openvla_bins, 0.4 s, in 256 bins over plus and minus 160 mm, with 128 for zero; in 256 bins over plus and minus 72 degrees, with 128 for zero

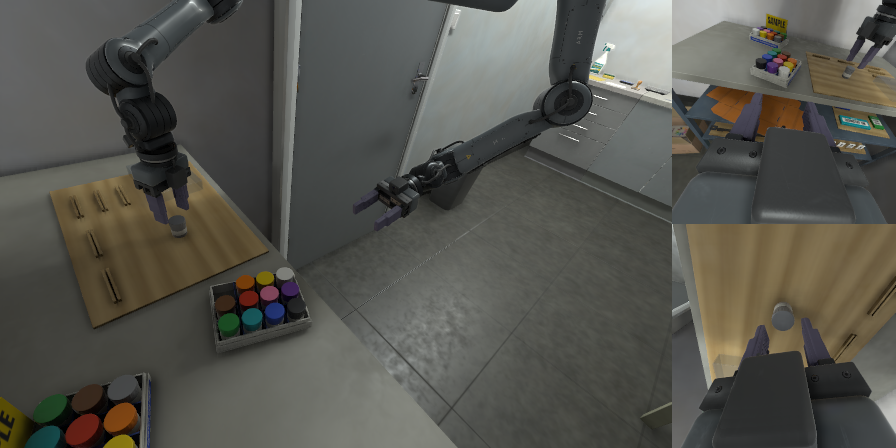R -357 -30 676, -14 76 63, -39 55 -74, 48. L 74 -19 710, -76 49 -43, -65 -55 52, 60. Base. Camera 527, 14 -76 -63

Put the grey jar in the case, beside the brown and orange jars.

128 132 132 128 128 128 131 128 128 128 128 128 128 162 128 128 128
